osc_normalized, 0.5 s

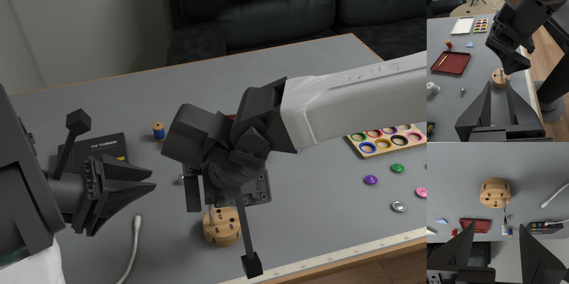R 408 98 873, 60 -5 -80, 19 98 9, 75. L 447 204 945, -4 -86 -52, -100 5 0, 26. Camera 20 235 1385, 71 -23 -67, -36 -93 -5

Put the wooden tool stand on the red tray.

[-0.038, -0.026, -0.084, -0.173, -0.241, 0.129, -1.00, 0.000, 0.000, 0.000, 0.000, 0.000, 0.000, 0.31]
